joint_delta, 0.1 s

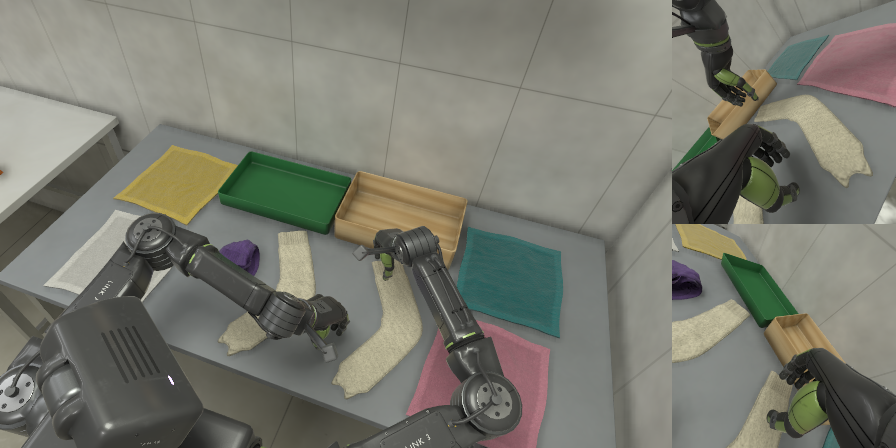R joints 95 51 -84 90 86 -63 12, 579 -224 126, 0 1 -100, 88 47 1, 46, tips 15 16 125, 21 77 125, 4 78 125, -13 78 122, -27 80 109. L joints 99 -2 -91 104 -118 81 -97, 379 -158 88, -1 0 -100, -89 45 1, 37, tips 15 -21 124, 21 -73 126, 4 -73 125, -12 -73 122, -28 -75 109. Torso joints 293. Base. Camera -68 -294 972, 64 19 -74, 31 -95 3

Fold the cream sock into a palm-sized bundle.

R501496499500498499503499t500500500i500500500m500500500r500500500l500500500 L500505500504500500500501t500500500i500500500m500500500l500500500 B500457500
